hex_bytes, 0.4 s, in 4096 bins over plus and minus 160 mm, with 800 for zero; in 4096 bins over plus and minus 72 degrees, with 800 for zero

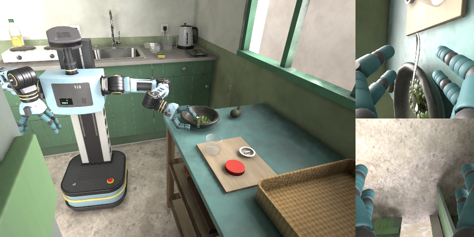R -544 491 741, 0 100 0, 99 0 16, 112, tips 19 -66 131, 19 66 131, -19 66 131, -19 -66 131. L 74 541 919, 90 39 -20, -42 88 -19, 49, tips 18 33 131, 19 -33 131, -19 -33 131, -19 33 131. Base. Camera 633, 1 50 87, 100 -2 0

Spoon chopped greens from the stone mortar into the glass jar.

80080080080080080000080080080080080080080080080080080080080785982B8B98097F98E4800800800800800800800800800800800800800800800
